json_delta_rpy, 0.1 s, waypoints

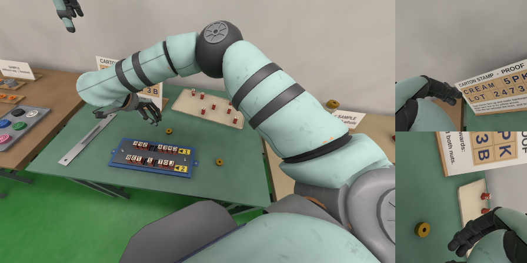R 481 -31 125, -42 -36 -83, 83 -52 -19, 13, tips 13 26 104, 20 50 106, 6 53 105. L 541 67 414, 0 0 -100, -100 0 0, 81, tips 13 10 103, 20 -89 104, 5 -89 105. Base. Head -23 47. Camera 133 -29 505, 53 -27 -81, -38 -92 5

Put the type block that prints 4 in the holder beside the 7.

{"right": {"position": {"x": 103.1, "y": -108.2, "z": 4.3}, "rotation": {"roll": 4.5, "pitch": -8.6, "yaw": 7.8}, "grip": 0.32, "thumb": {"thumb_x": 0.0, "thumb_y": -5.4, "thumb_z": -0.1}, "index": {"index_x": 0.1, "index_y": 8.6, "index_z": 0.1}, "middle": {"middle_x": -0.2, "middle_y": 5.0, "middle_z": 0.0}}, "left": {"position": {"x": 1.1, "y": -2.1, "z": 0.3}, "rotation": {"roll": 0.2, "pitch": 0.1, "yaw": 0.1}, "thumb": {"thumb_x": 0.0, "thumb_y": -0.1, "thumb_z": 0.0}, "index": {"index_x": 0.1, "index_y": -0.1, "index_z": 0.0}, "middle": {"middle_x": 0.1, "middle_y": 0.0, "middle_z": 0.0}}, "base": {"forward": 0.2, "left": 0.4, "turn_left": 0.0}}
